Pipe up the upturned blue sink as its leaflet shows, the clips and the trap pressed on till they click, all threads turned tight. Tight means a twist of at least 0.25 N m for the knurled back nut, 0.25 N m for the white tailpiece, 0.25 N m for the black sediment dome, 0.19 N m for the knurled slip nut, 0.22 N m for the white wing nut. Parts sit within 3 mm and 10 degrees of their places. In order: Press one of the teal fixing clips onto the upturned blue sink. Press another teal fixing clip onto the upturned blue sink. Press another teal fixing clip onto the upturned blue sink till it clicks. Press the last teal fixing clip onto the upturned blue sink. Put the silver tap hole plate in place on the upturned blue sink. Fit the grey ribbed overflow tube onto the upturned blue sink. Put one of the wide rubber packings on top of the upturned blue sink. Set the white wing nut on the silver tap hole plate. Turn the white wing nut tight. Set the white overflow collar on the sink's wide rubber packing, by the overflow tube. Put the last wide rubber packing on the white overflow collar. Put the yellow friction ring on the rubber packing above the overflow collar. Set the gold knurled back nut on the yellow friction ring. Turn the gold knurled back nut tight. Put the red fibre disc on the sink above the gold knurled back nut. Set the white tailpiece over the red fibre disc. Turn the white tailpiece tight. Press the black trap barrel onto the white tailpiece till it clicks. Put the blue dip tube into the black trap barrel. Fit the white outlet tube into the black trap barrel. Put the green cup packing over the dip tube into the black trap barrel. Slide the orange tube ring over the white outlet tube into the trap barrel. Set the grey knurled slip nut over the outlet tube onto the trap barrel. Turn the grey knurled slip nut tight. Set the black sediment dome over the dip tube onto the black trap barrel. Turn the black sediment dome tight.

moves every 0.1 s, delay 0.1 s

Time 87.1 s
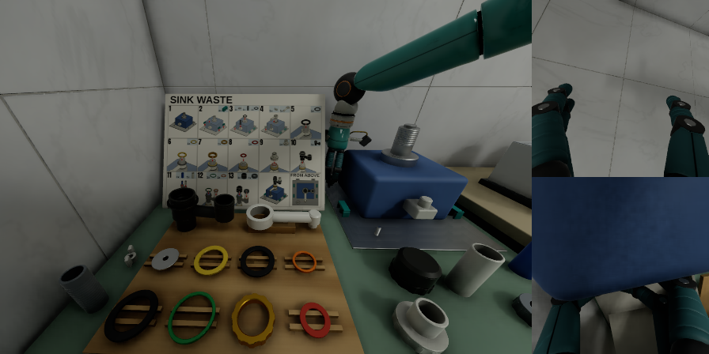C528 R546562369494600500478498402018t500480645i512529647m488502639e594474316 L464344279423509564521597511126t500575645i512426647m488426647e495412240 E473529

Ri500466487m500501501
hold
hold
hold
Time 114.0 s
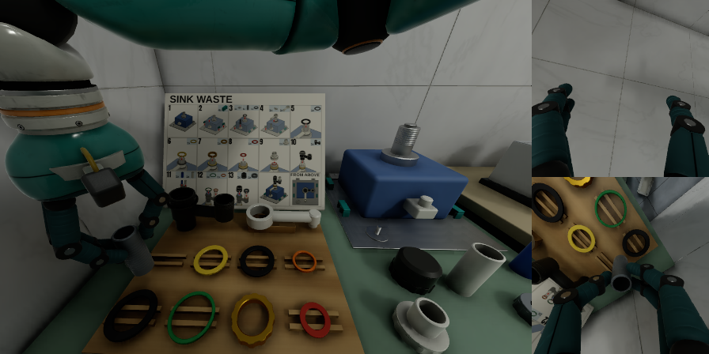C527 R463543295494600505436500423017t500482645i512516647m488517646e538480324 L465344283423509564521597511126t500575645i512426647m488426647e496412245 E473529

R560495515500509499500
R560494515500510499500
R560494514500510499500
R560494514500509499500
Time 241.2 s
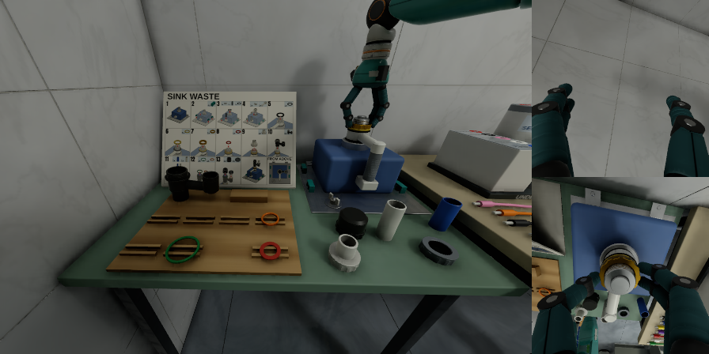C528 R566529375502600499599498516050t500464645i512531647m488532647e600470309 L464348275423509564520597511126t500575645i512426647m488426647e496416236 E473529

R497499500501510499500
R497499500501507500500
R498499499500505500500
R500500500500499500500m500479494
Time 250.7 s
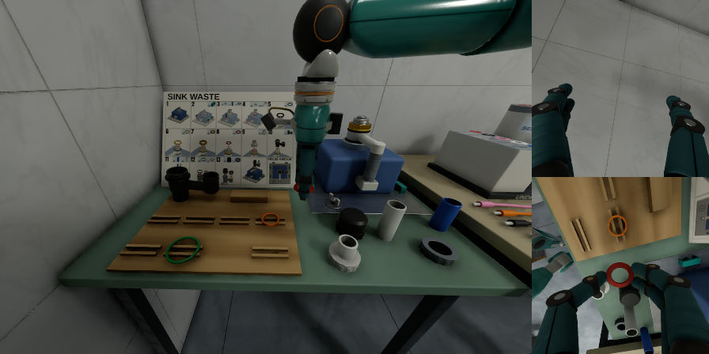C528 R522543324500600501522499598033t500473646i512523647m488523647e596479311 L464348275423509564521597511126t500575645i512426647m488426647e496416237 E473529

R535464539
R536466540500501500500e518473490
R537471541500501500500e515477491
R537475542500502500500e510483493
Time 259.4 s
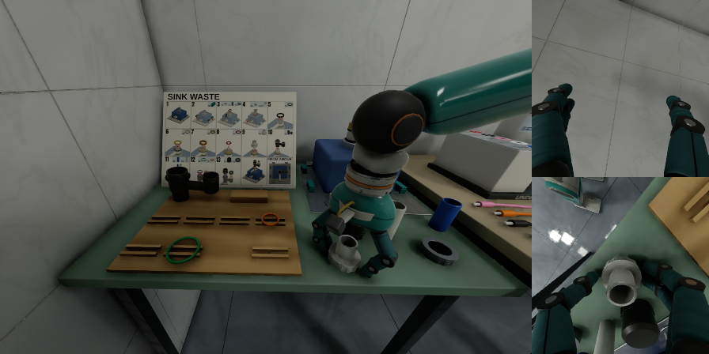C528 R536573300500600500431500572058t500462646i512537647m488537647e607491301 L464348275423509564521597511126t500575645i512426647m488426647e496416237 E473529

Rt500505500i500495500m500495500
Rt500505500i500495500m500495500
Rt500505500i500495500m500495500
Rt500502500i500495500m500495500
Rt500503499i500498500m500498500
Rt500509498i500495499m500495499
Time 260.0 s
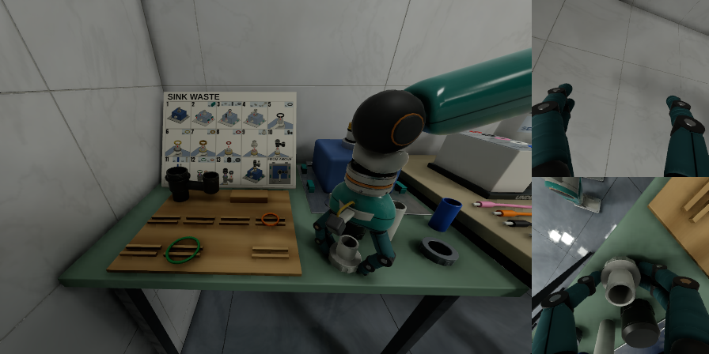C528 R536573300500600500431500572049t500466646i512532647m488532647e607491301 L464348275423509564521597511126t500575645i512426647m488426647e496416237 E473529

Rt500514497i500492498m500492498
Rt500515497i500490498m500490498
Rt500515496i500489497m500489497
hold
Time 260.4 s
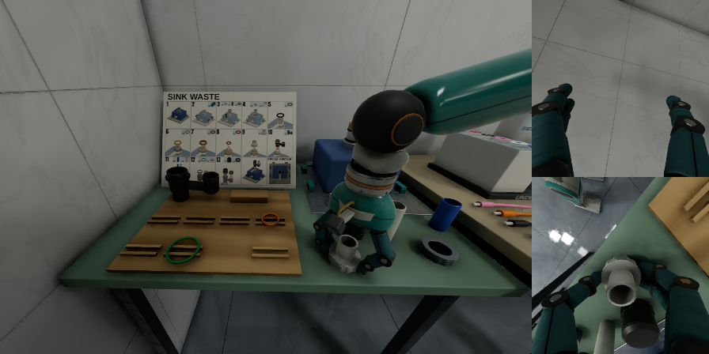C528 R536573300500600500431500572047t500468646i512532647m488531647e607491301 L464348275423509564521597511126t500575645i512426647m488426647e496416237 E473529

Rm500489498
hold
hold
R500495500
R501489501499499500500
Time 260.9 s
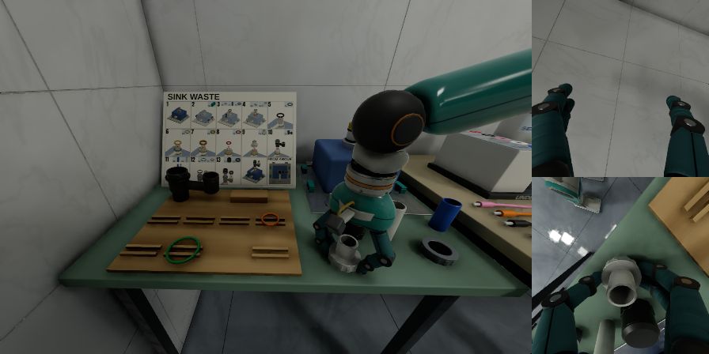C528 R536573300500600500431500572047t500468645i512532646m488532647e607491301 L464348275423509564521597511126t500575645i512426647m488426647e496416237 E473529

R502480503499497500500
R504471506500493500500
R509465514500486500500
R515463520499479500500
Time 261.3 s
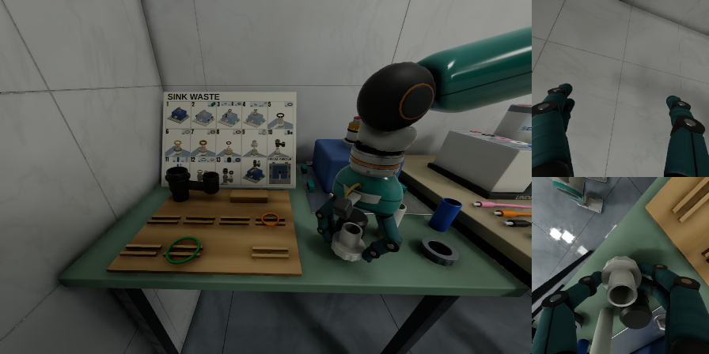C528 R537563302500600500425500566047t500468645i512532646m488532647e610481301 L464348275423509564521597511126t500575645i512426647m488426647e496416237 E473529

R519463526499472500500
R522465530499467500500
R523467532499466500500
R523467532500466500500
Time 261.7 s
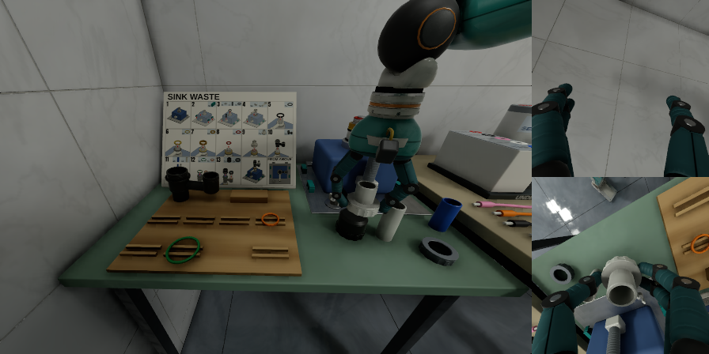C528 R546547314500600499404500529047t500468645i512532646m488532647e616465297 L464348275423509564521597511126t500575645i512426647m488426647e496416237 E473529

R523467531500465500500
R523467531499465500500
R523467532499465500500
R523467531499466500500
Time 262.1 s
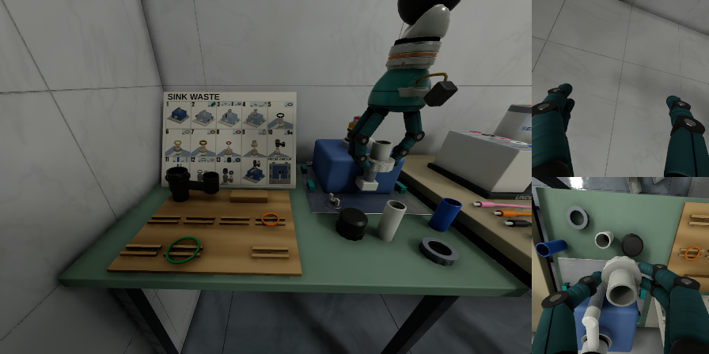C528 R556532328500600499402500478047t500468645i512532646m488532647e620455291 L464348275423509564521597511126t500575645i512426647m488426647e496416237 E473529

R521469529500468500500
R519473525500472500500
R513481518500479499500
R509488512500487499500
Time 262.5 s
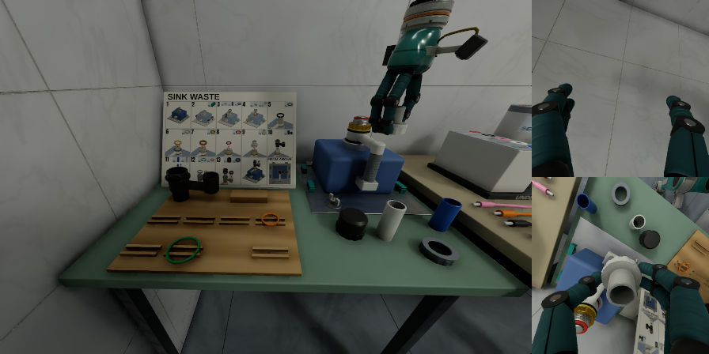C528 R565520340500600499421499439047t500468645i512532646m488532647e620452290 L464348275423509564521597511126t500575645i512426647m488426647e496416237 E473529

R504495506500494500500
R501499502500498500500
hold
hold
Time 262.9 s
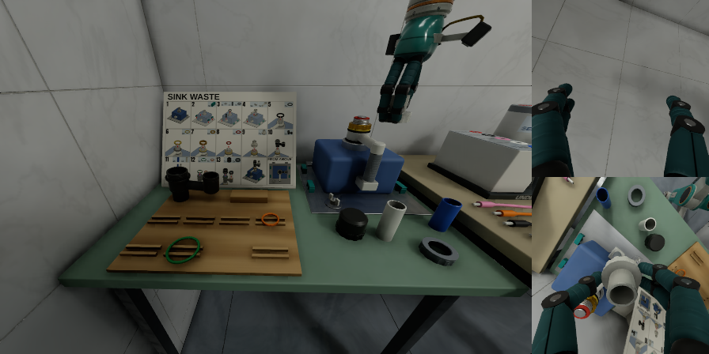C528 R566518342500600499427499432047t500468645i512532646m488532647e620452290 L464348275423509564521597511126t500575645i512426647m488426647e496416237 E473529

B501501500
B509505500
B522511500
B533517500
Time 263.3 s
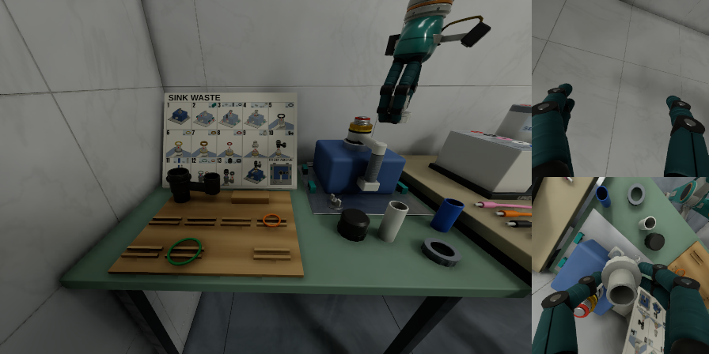C528 R564518344500600499427499432047t500468645i512532646m488532647e616452293 L463348276423508564520597511126t500575645i512426647m488426647e493416239 E473529

B537519500
B531517500
B518510500
hold
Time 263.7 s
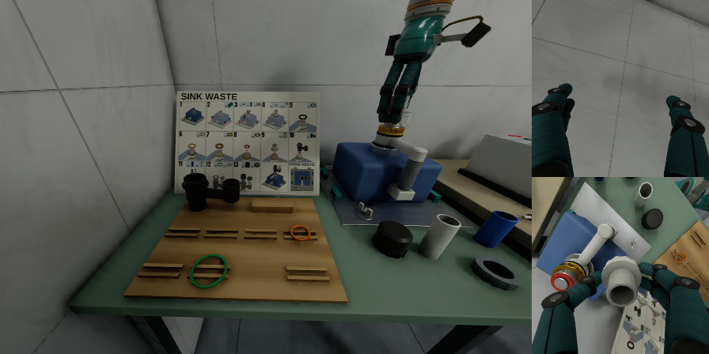C529 R562516347501600498427500432047t500468645i512532646m488532647e617451295 L459347281423510564521597510126t500575645i512426647m488426647e493415241 E473529

hold
hold
hold
hold
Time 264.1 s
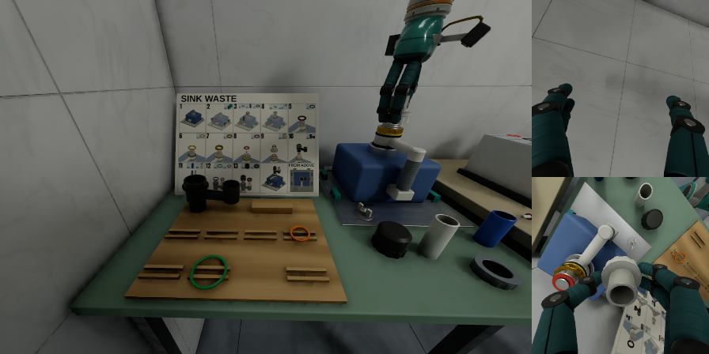C528 R566515347500600499427499432047t500468645i512532646m488532647e619449295 L464345280423509564520597511126t500575645i512426647m488426647e496413241 E473529

hold
hold
hold
hold
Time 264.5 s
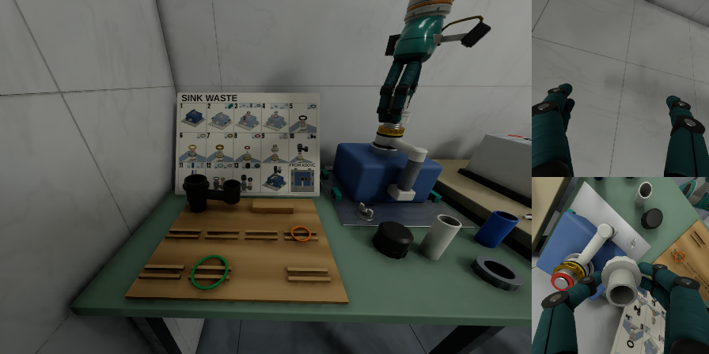C529 R564516346500600499427499432047t500468645i512532646m488532647e617451294 L462347279423509564520597511126t500575645i512426647m488426647e493415241 E473529

R500500501
R502499503500497500500
R505498507500492500500
R510497513500486500500
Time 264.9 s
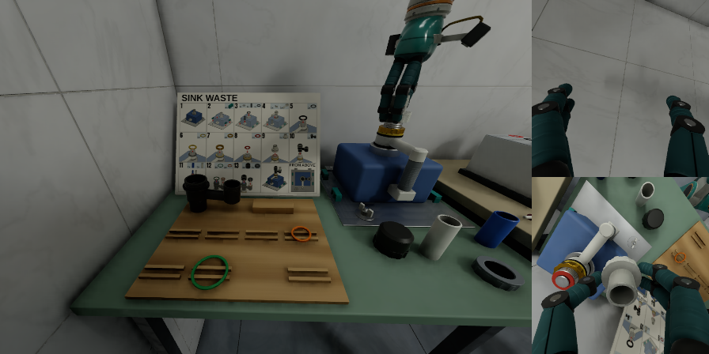C529 R565516347500600499431500428047t500468645i512532646m488532647e617451295 L462347279423509564521597511126t500575645i512426647m488426647e493415241 E473529

R514495519500480500500
R518494525500475500500
R520494528500472500500
R520495527500471500500
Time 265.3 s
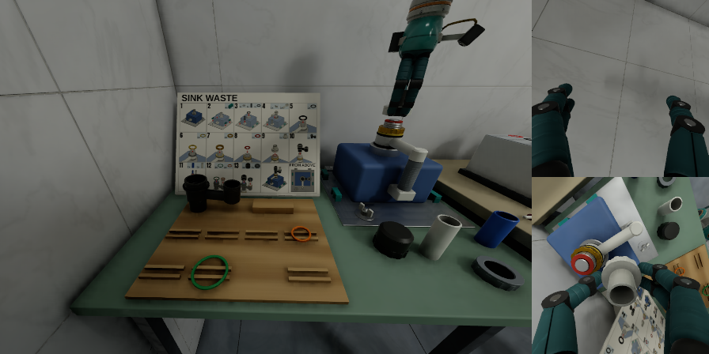C529 R572514358500600499460499408047t500468645i512532646m488532647e616454297 L462347279423509564521597511126t500575645i512426647m488426647e493415241 E473529

R519497526500472500500
R515502521500477500500
R511506515500483500500
R507507510500490500500
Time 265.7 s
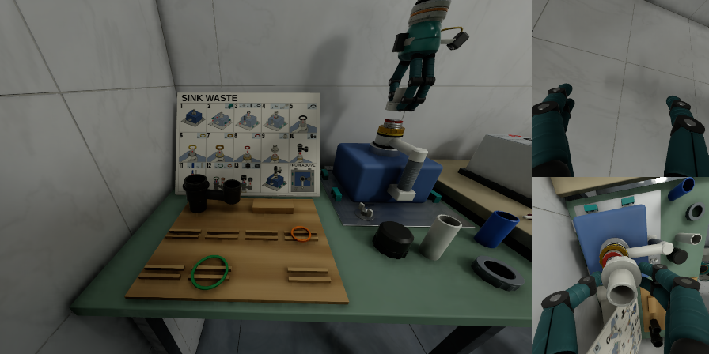C529 R579514367500600499493499400047t500468645i512532646m488532647e613458301 L462347279423509564521597511126t500575645i512426647m488426647e493415241 E473529

R504507505500495499500
R501505501
hold
hold
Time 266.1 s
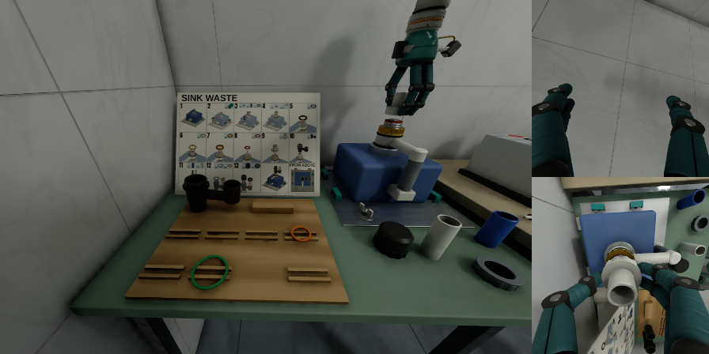C529 R580517368501600499498499400047t500468645i512532646m488532647e612459302 L462347279423509564521597511126t500575645i512426647m488426647e493415241 E473529

hold
hold
R500501500500500501500
R500503500
R500505501501500502500
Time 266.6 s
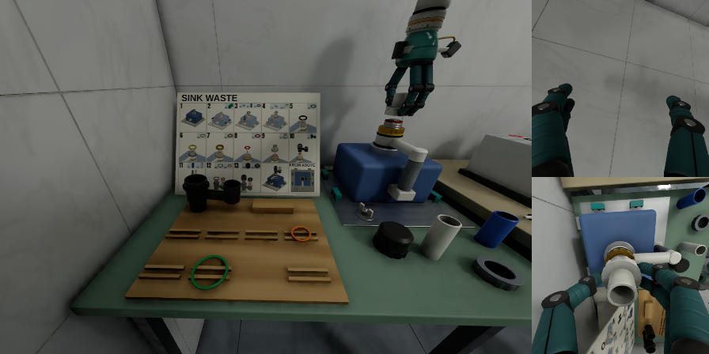C529 R580517368500600499498499400047t500468645i512532646m488532647e612459301 L462347279423509564521597511126t500575645i512426647m488426647e493415241 E473529

R500506501
R500505500
R500505500
R500504500
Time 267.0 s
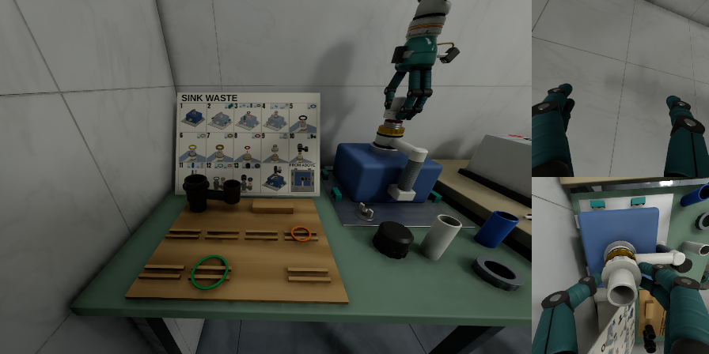C529 R580520368499600500498500400047t500468645i512532646m488532647e613459301 L462347279423509564521597511126t500575645i512426647m488426647e493415241 E473529

R500505500
R500505500
R500506500t500513497i500488498m500488497
hold
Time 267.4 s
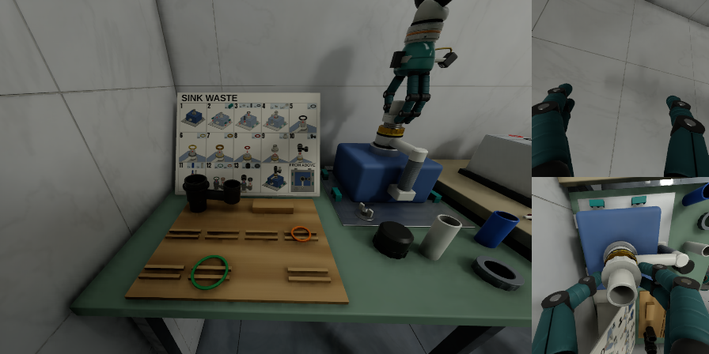C529 R580522369499600500498500400047t500468645i512532646m488531646e613460301 L462347279423509564521597511126t500575645i512426647m488426647e493415241 E473529

hold
R500500500
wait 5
R500501499499524500500
R499501499499547500500
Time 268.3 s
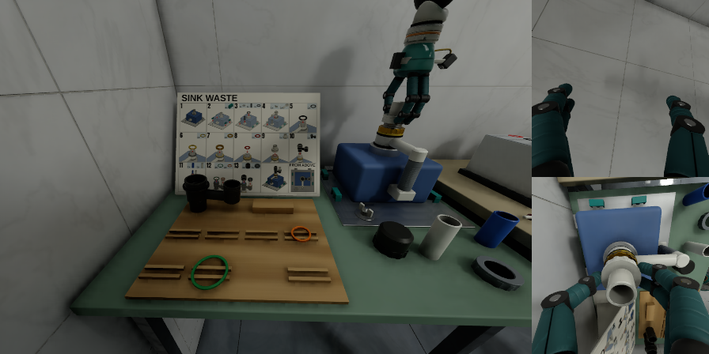C529 R580522368499600500494500400047t500468645i512531646m488531646e613460301 L462347279423509564521597511126t500575645i512426647m488426647e493415241 E473529

R499501499499556499500
R499501499500556499500
R499501499500557500500
R499501499500557500500
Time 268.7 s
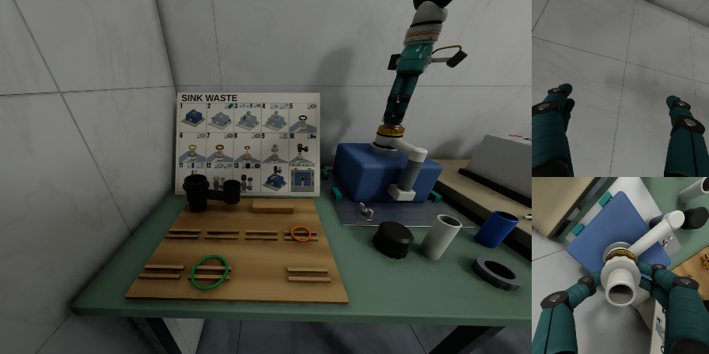C529 R580522368499600500422499437047t500467645i512531646m488531646e613460301 L462347279423509564521597511126t500575645i512426647m488426647e493415241 E473529

R499501500499557500500
R499501500499557500500e499496500
R499501500500556500500
R499501500500556500500
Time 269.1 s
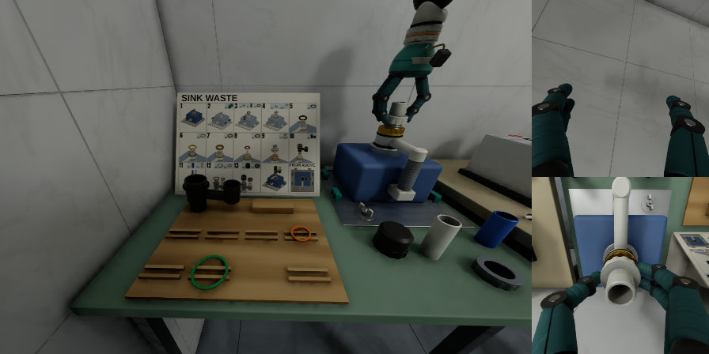C529 R580522368499600499401499517047t500467645i512531646m488531646e613459301 L462347279423509564521597511126t500575645i512426647m488426647e493415241 E473529

R499501500500556500500
R499501500500557500500
R499501500500557500500
R500501500500557500500
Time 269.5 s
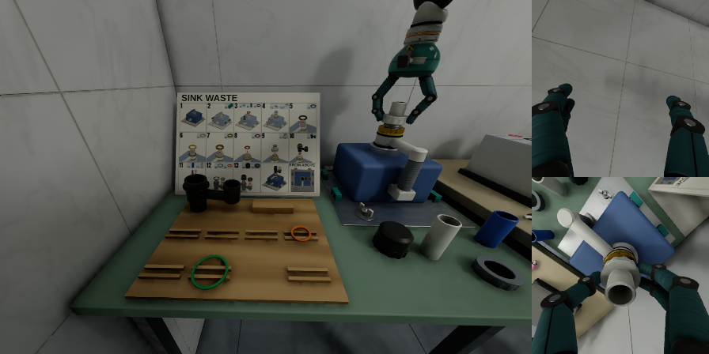C529 R580522368499600500447500585047t500467645i512531646m488531646e613459301 L462347279423509564521597511126t500575645i512426647m488426647e493415241 E473529

R500501500500557500500
R500501500499556500500
R500501500499556499500
R499501500500556499500e500497499
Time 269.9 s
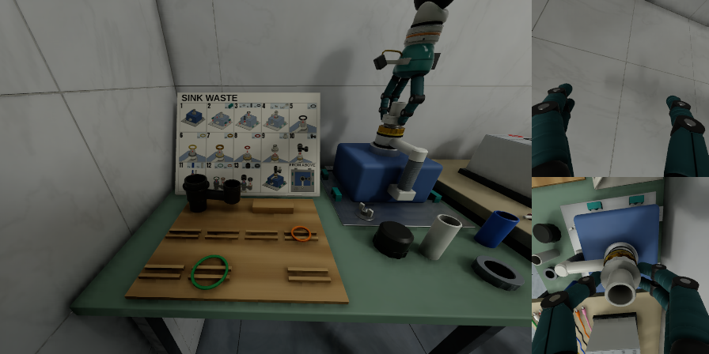C529 R580522368499600499529501596047t500467645i512531646m488531646e613460301 L462347279423509564521597511126t500575645i512426647m488426647e493415241 E473529

R500501500500557499500
R500501500500557500500
R500501500500556500500
R500501500500556500500
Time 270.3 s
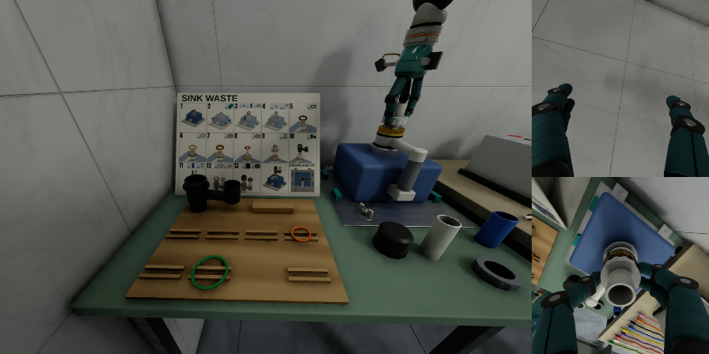C529 R580522368499600500591501542047t500467645i512531646m488531646e613459301 L462347279423509564521597511126t500575645i512426647m488426647e493415241 E473529

R500501500500557500500
R500501500499557500500
R500501500499557499500e499497500
R500501500500553499500
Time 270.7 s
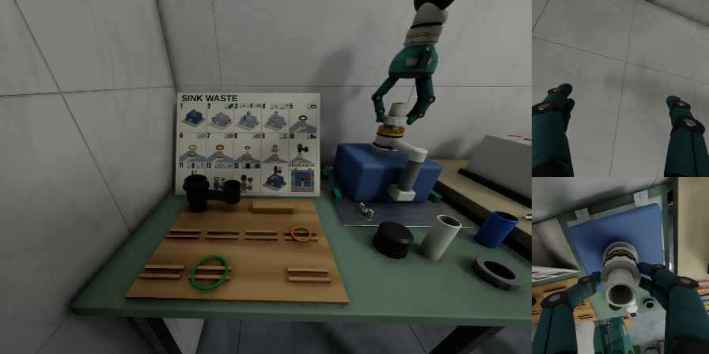C529 R580522368499600499591501459047t500467645i512531646m488531646e613459301 L462347279423509564521597511126t500575645i512426647m488426647e493415241 E473529

R500501499500533500500
hold
hold
hold
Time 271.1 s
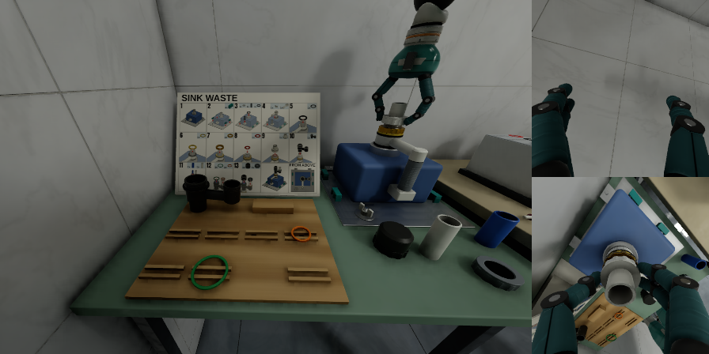C529 R580522368499600499569501427049t500466646i512531646m488531646e613458301 L462347279423509564521597511126t500575645i512426647m488426647e493415241 E473529

Rt500507499i500495499m500495499
Rt500501500i500499500m500500501
R500500500t500499500i500501500m500502500
Rt500498500i500503500m500503500
Rt500497500i500503500m500503500
hold
R500500500t500499500i500502500m500502500
Ri500502500
R500500500500488500500
R500500500500466500500m500501500
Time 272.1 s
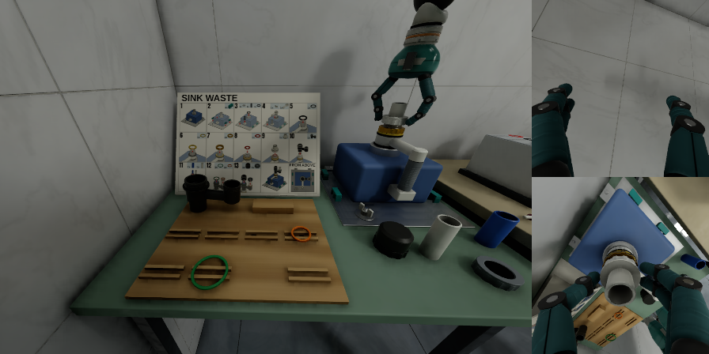C529 R580522368499600499570500429055t500463646i512535646m488535646e613458301 L462347279423509564521597511126t500575645i512426647m488426647e493415241 E473529

R500500500500450500500
R500500500500445500500
R500500500500445501500
R500500500500445501500
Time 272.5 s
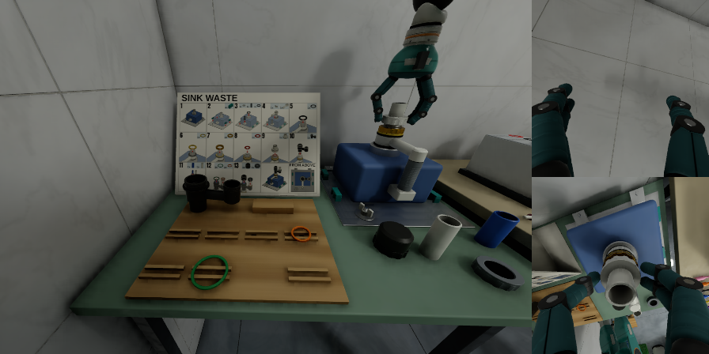C529 R580522368499600499600501493056t500463646i512536646m488536646e613459301 L462347279423509564521597511126t500575645i512426647m488426647e493415241 E473529

R500500500501444501500
R500500500501444501500e500497500
R500500500500445500500
R500500500500445500500
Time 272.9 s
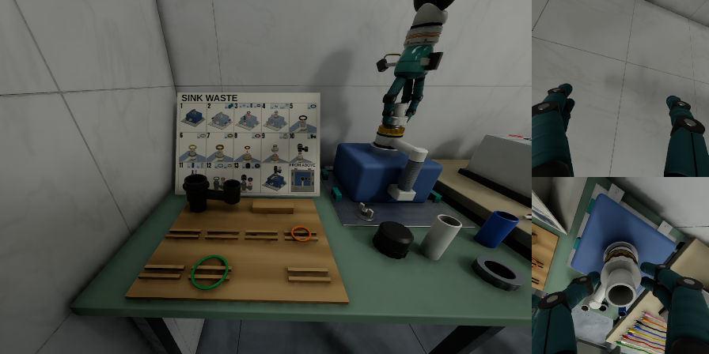C529 R580522368499600500572501570056t500463646i512536646m488536646e613458301 L462347279423509564521597511126t500575645i512426647m488426647e494415241 E473529

R500501500500444500500
R500499500500445501500
R500500500500445501500
R500500500500444500500
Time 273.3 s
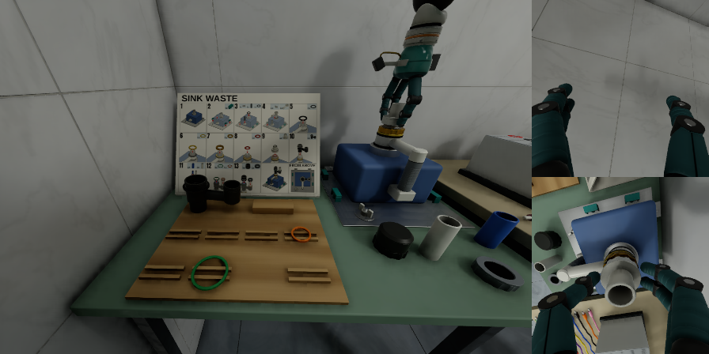C529 R580523368499600499497501600056t500463646i512536646m488536646e613460301 L462347279423509564521597511126t500575645i512426647m488426647e494415241 E473529

R500500500500444500500
R500500500500444501500
R500500500500444501500e500498500
R500500500501445500500
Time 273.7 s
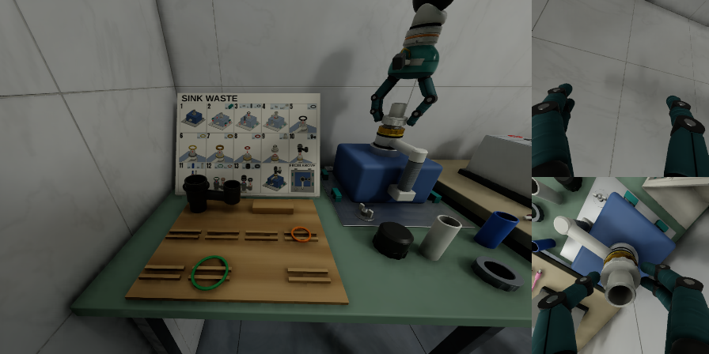C529 R580523368499600499424500565056t500463646i512536646m488536646e613460301 L462347279423509564521597511126t500575645i512426647m488426647e493415241 E473529

R500500500501445500500
R500499500500444501500
R500501500500444501500
R500500501500444500500
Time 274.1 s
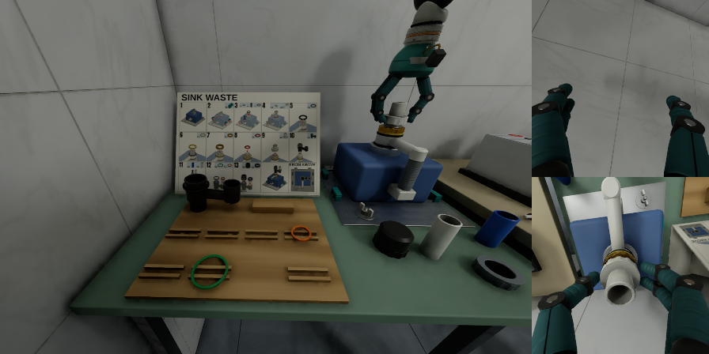C529 R580522368499600499401499487056t500463646i512536646m488536646e613460301 L462346279423509564521597511126t500575645i512426647m488426647e493415241 E473529

R500500500500445500500
R500500500500445500500
R500500500500444500500e500498499
R500500500500444501500
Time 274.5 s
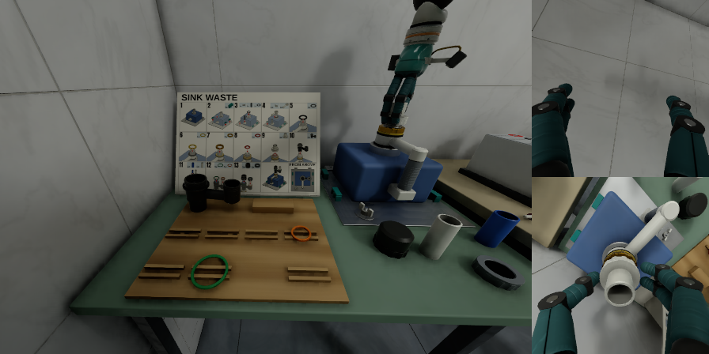C529 R580522368499600499443499418056t500463646i512536646m488536646e613460301 L462347279423509564521597511126t500575645i512426647m488426647e493415241 E473529

R500500500500457501500t500505500i500495500m500495500
R500502499500479500500
R500500500t500505500i500495500m500495500
Rt500499500i500495500m500495500
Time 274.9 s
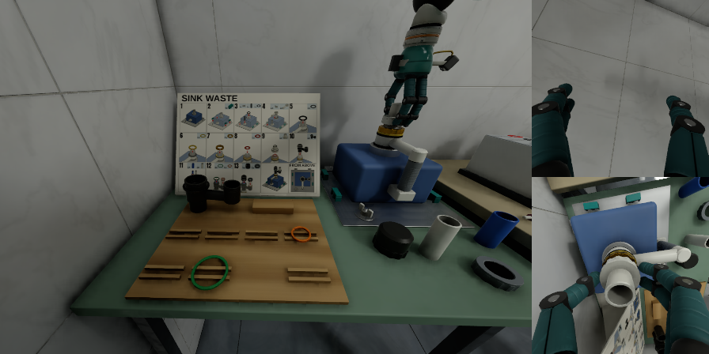C529 R580523368499600499490499401050t500465646i512532646m488532646e613461301 L462347280423509564521597511126t500575645i512426647m488426647e493415241 E473529

Rt500501500i500499500m500499500
Rt500507498i500497499m500497499
Rt500513497i500494498m500493498
Rt500516496i500491498m500490498
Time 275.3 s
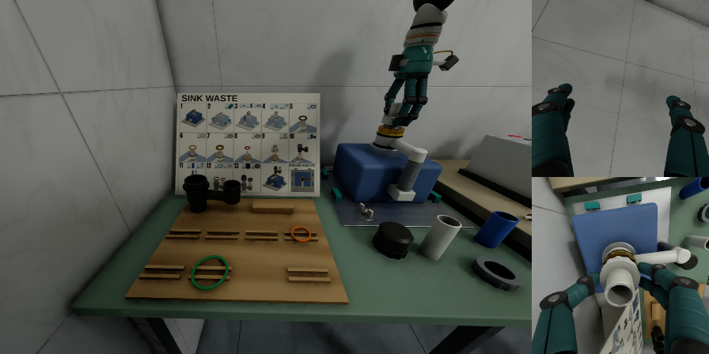C529 R580523368499600499489499401048t500466645i512531646m488531646e613461301 L462347279423509564521597511126t500575645i512426647m488426647e493415241 E473529

R499499500500512500500
R499499500500534500500t500514497i500490498
R499500500500550500500
R499500500500556500500
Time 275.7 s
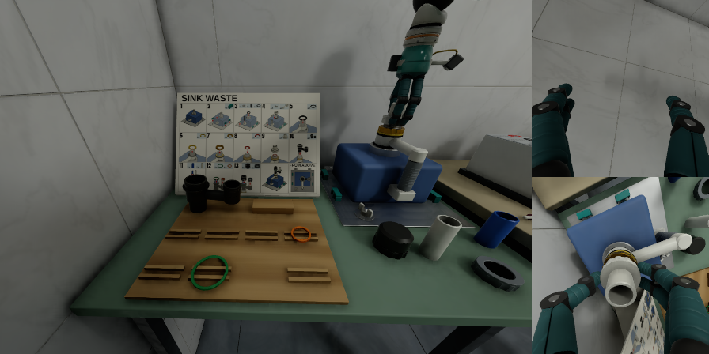C529 R580523368499600499448499415047t500467645i512530646m488531646e613461301 L462347279423509564521597511126t500575645i512426647m488426647e493415241 E473529

R499500500500556499500
R499500500500556499500e500496499
R499499500500556500500
R500499500500555500500
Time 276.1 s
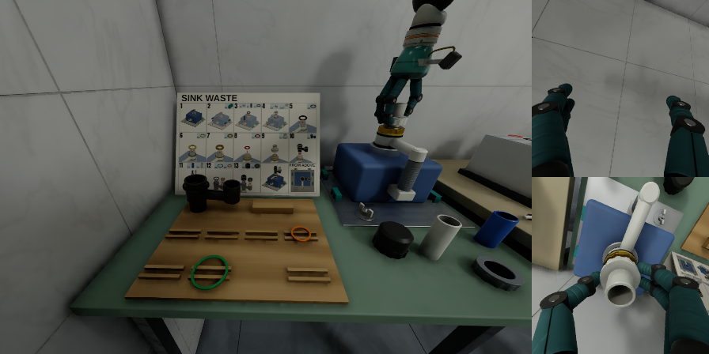C529 R580523368499600500402499481047t500467645i512530646m488530646e613460301 L462347279423509564521597511126t500575645i512426647m488426647e493415241 E473529

R500500500500556500500
R500500500500556499500
R500500500499556499500
R500500500499556500500
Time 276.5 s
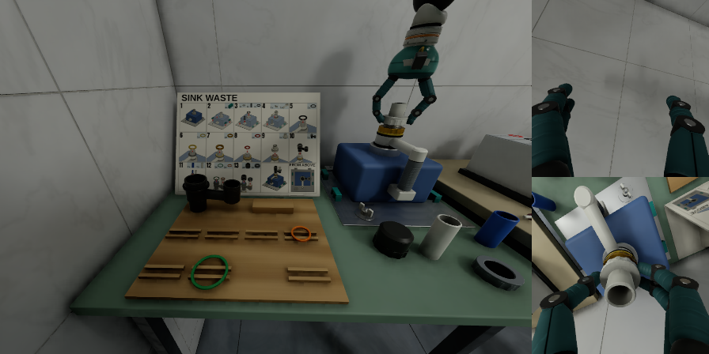C529 R580523368499600499420500560047t500467645i512530646m488530646e613460301 L462347279423509564521597511126t500575645i512426647m488426647e493415241 E473529

R500500500500556500500
R500500499500555499500e499496501
R500500499500555499500
R500500500500556500500
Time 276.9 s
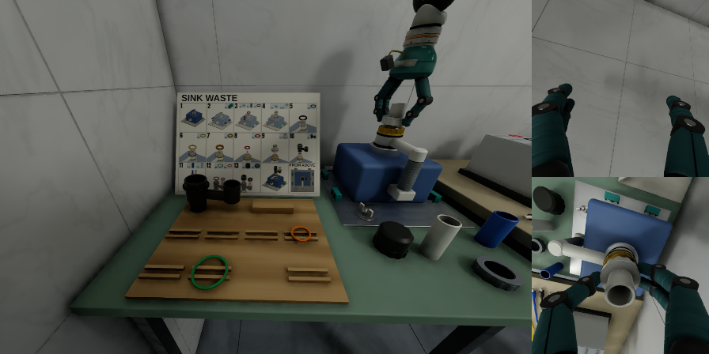C529 R580523368499600500491500600046t500467645i512530646m488531646e613459301 L462347279423509564521597511126t500575645i512426647m488426647e493415241 E473529

R500500500499556500500
R500500500499556500500
R499500499499556499500
R499500499500556499500
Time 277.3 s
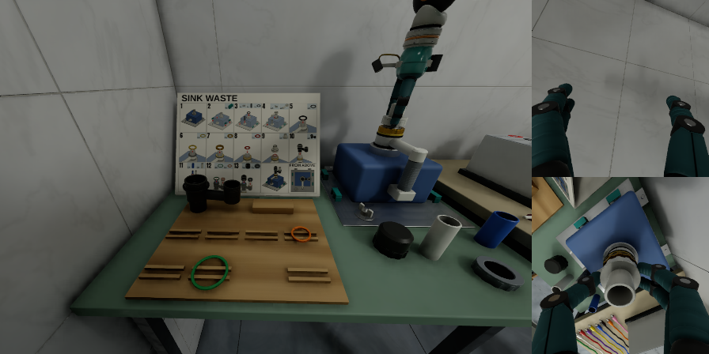C529 R580523368499600499568501574046t500467645i512530646m488531646e613460301 L462347279423509564521597511126t500575645i512426647m488426647e493415241 E473529

R500500500500556500500
R500500500500555500500e499497501
R500500500499556500500
R500500500499556500500
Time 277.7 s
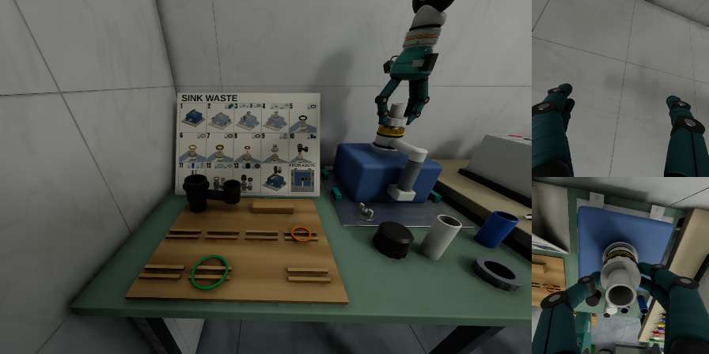C529 R580523368499600499600501500046t500467645i512530646m488531646e613459301 L462347279423509564521597511126t500575645i512426647m488426647e493415241 E473529

R500500499500556500500
R500500499500555500500
R500500500500543500500
R499499500500522500500
